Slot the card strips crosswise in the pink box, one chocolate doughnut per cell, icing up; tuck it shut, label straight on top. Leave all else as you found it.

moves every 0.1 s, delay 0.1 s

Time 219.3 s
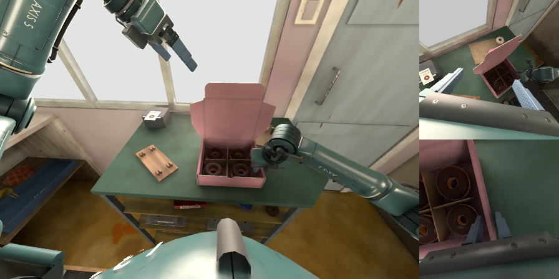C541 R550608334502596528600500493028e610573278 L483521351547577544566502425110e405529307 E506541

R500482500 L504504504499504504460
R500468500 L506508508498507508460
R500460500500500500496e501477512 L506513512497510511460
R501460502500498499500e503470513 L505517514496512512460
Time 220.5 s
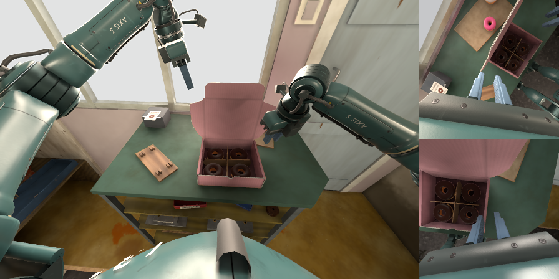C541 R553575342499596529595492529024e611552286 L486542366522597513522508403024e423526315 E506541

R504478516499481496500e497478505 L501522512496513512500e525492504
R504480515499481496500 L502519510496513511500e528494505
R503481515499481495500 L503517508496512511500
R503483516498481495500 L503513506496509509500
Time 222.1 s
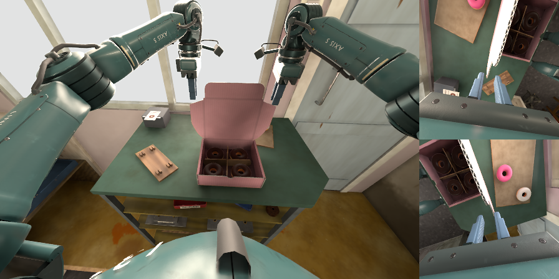C541 R559554368499600504516496599024e589525300 L487553372500600500494500400024e441522317 E506541

R502500507496492499500
R501500504498496499500
hold
hold
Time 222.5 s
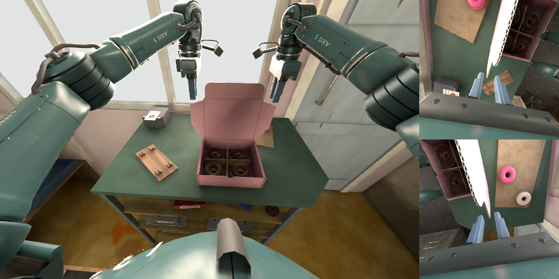C541 R559554370500600500505500600024e580523303 L487553372500600500494500400024e441522317 E506541

hold
R499505500 L500505501
R497511499 L500511501499500500500
R497519499 L500519501
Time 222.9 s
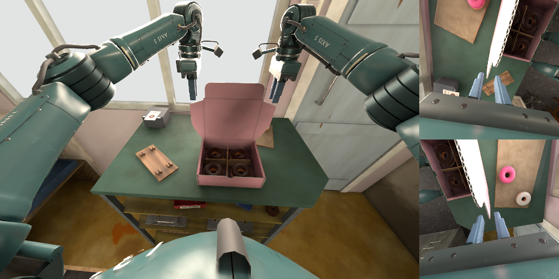C541 R559555370500600500506500600024e580523303 L487555372500600500494500400024e441522318 E506541

R498523499 L500523501
R499520500 L499521501
R500514500 L499514501
R500507500 L500507500
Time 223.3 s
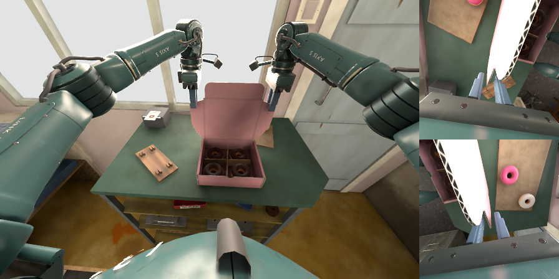C541 R558563370500600500506500600024e583528303 L487563373500600499495499400024e440527318 E506541

hold
hold
R500500500500500500476 L500500500500500499476
hold
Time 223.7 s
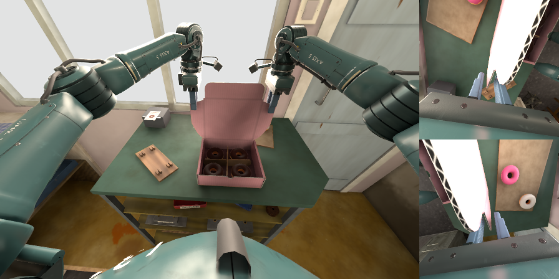C541 R558564370500600500506500600024e584529303 L487564373500600499495499400024e439528318 E506541

hold
hold
hold
hold
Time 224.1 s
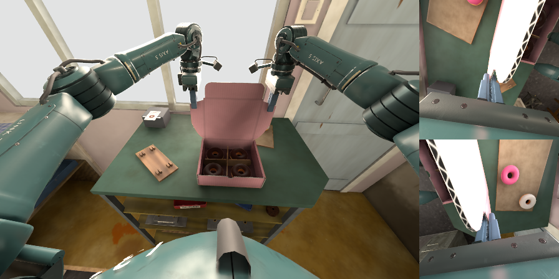C541 R558564370500600500506500600002e584529303 L487564373501600499495499400002e439528318 E506541

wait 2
R500500498501502500500 L500500498500498500500
R499500497501506500500 L500500497501494500500
R499500494502512500500 L501500494501488500500
R498501493502516500500 L501501492502484500500
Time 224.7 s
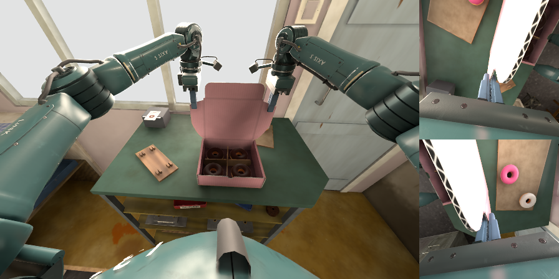C541 R558564369500600501512499599002e586529302 L487564372501600500500500400002e437528318 E506541

R497501491503518501500 L501501490503481499500
R497501491503519501500 L502501490503480499500
R496501491503520501500 L502501490502480499500
R496501491502520501500 L503501491502480498500
